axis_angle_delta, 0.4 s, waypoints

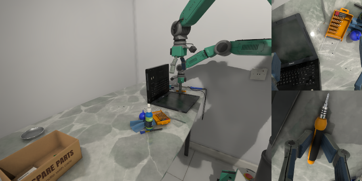R 690 -299 13, 0 0 -100, 48 -88 0, 16. L 492 138 281, 0 0 -100, 0 100 0, 116. Base. Camera 145 807 416, 69 -66 -31, -70 -71 -5

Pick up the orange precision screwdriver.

right position: -0.2 0.1 0.2; gripper: 0.0
left position: 0.0 0.0 0.0; rotation: -0.61 -0.79 -0.03 0.1
